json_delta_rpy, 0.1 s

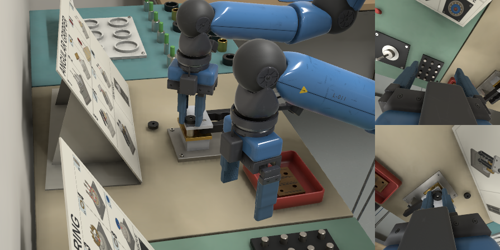R 541 -137 91, 0 0 -100, 89 -45 0, 24. L 535 217 162, 0 0 -100, 24 -97 0, 94. Base. Camera 819 961 770, -20 -83 -52, -98 22 4

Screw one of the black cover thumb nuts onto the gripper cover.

{"right": {"position": {"x": 0.0, "y": -0.4, "z": -0.5}, "rotation": {"roll": 0.0, "pitch": 0.0, "yaw": -11.8}, "grip": 0.00}}
